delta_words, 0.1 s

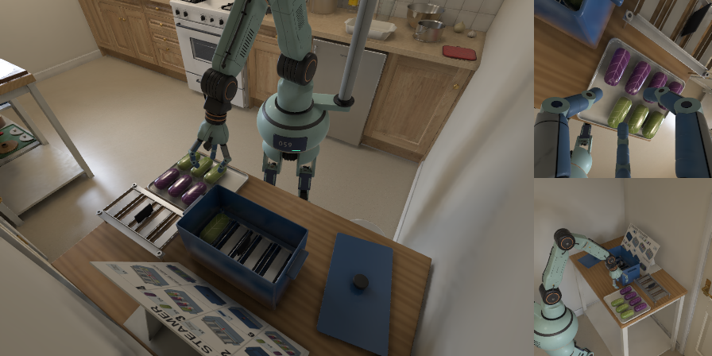R -178 599 637, -22 96 -16, -83 -9 56, 66, tips 0 -41 147, 35 21 146, -36 20 147. Base. Camera 750, 0 72 69, 100 0 0

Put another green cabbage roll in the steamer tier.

R left 7 down 34 away 41 tipaway 9 cw 1 tipright 1 open 1t500500500i500500500m500501500 B500500500
